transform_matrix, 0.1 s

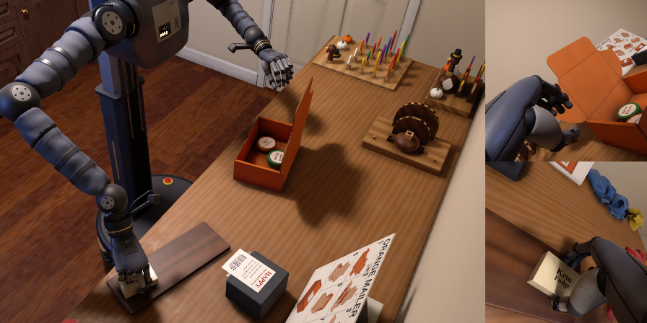R 462 -610 38, -4 -8 -100, 90 -44 0, 49, tips 15 14 124, 23 78 126, 6 78 125, -10 40 59, -21 40 53. L 434 178 172, 59 -39 -71, -59 39 -71, 30, tips 15 -24 124, 21 -69 125, 4 -69 125, -12 -70 122, -27 -72 109. Base. Camera 999 -1115 1118, -34 65 -68, 86 51 6
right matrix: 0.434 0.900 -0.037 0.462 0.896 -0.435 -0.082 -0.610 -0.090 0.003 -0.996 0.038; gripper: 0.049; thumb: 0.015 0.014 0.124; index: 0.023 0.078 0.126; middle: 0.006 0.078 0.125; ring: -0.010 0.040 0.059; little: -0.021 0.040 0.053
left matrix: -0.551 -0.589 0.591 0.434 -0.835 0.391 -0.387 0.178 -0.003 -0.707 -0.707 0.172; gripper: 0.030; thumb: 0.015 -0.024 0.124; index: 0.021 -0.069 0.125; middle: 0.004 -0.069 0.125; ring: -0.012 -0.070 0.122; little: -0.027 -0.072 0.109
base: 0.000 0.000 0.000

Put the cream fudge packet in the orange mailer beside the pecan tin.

right matrix: 0.433 0.901 -0.036 0.462 0.897 -0.435 -0.083 -0.609 -0.090 0.003 -0.996 0.058; gripper: 0.034; thumb: 0.016 0.026 0.123; index: 0.023 0.072 0.125; middle: 0.006 0.071 0.124; ring: -0.010 0.041 0.057; little: -0.021 0.041 0.052
left matrix: -0.551 -0.589 0.591 0.434 -0.835 0.391 -0.388 0.179 -0.003 -0.707 -0.707 0.172
